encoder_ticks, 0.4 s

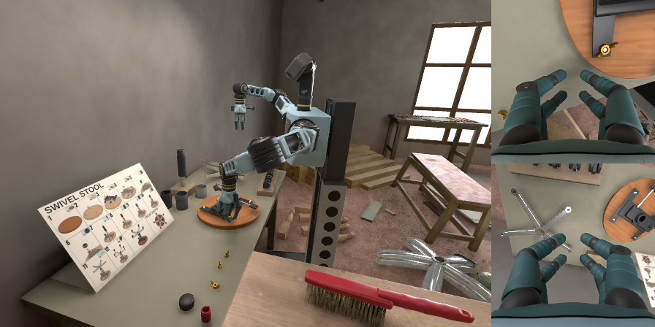R joints 147 70 -124 119 -64 99 136, 375 -289 390, 0 0 -100, 0 100 0, 20, tips 19 -18 131, 19 18 131, -19 18 131, -19 -18 131. L joints 96 63 -125 124 -105 64 -63, 364 237 97, 0 -1 -100, -59 -81 1, 18, tips 18 17 131, 19 -17 132, -19 -17 131, -19 17 131. Torso joints 652. Base. Camera 227 1143 670, 7 -94 -34, -100 -8 2
3721,2842,638,3403,1315,3179,3593,20,19,-18,131,19,18,131,-19,18,131,-19,-18,131,3138,2762,627,3455,853,2771,1334,18,18,17,131,19,-17,132,-19,-17,131,-19,17,131,652,0,0,2048

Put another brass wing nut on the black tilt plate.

3721,2841,637,3404,1313,3178,3594,20,19,-18,131,19,18,131,-19,18,131,-19,-18,131,3078,2918,675,3433,829,2784,1812,19,18,18,131,19,-17,131,-19,-17,131,-19,17,131,652,0,0,2048
